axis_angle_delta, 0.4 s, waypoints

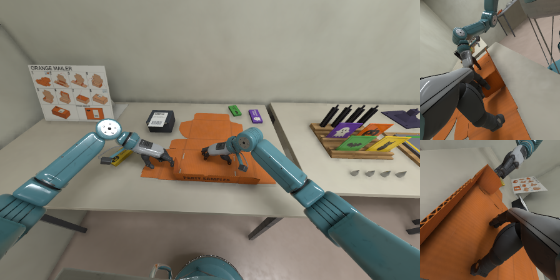R 531 8 15, 19 -1 -98, 20 98 3, 96, tips 14 -10 122, 21 100 126, 4 105 125. L 456 226 54, -3 -13 -99, -13 98 -13, 45, tips 14 -6 122, 15 -87 123, 6 -44 74. Base. Head 5 47. Camera 163 7 538, 68 6 -73, 9 -100 0

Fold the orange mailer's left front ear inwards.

right position: -0.5 -0.4 -2.1; rotation: -0.70 0.67 0.23 2.0; gripper: 8.3; thumb: 0.6 0.3 0.1; index: 0.3 -1.2 0.3; middle: 0.0 0.0 0.0
left position: -1.3 -7.0 -2.3; rotation: 0.41 0.78 -0.47 8.3; gripper: 4.5; thumb: 0.0 0.0 0.0; index: 0.0 -0.2 0.0; middle: 0.0 0.0 0.0
base: 0.0 0.0 0.0
